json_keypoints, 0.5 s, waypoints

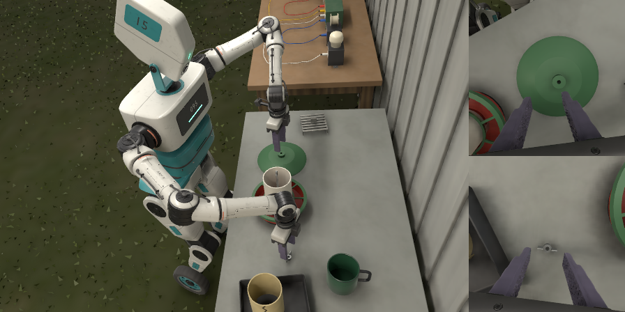R 565 -223 831, 0 0 -100, 6 100 0, 56. L 383 197 891, 0 0 -100, 0 100 0, 52. Base. Camera 854 -876 2049, -39 59 -71, 90 42 -14
{"right": {"points": [565.6, -222.4, 951.2, 562.9, -260.5, 831.3, 567.8, -184.8, 831.1]}, "left": {"points": [382.6, 196.9, 1011.4, 382.8, 232.8, 891.4, 382.8, 161.1, 891.4]}, "base": [0.0, 0.0, 0.000]}

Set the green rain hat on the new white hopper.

{"right": {"points": [565.0, -221.8, 931.6, 563.1, -259.4, 811.5, 568.0, -183.7, 811.7]}, "left": {"points": [372.4, 227.8, 959.7, 372.6, 263.7, 839.8, 372.6, 192.0, 839.7]}}
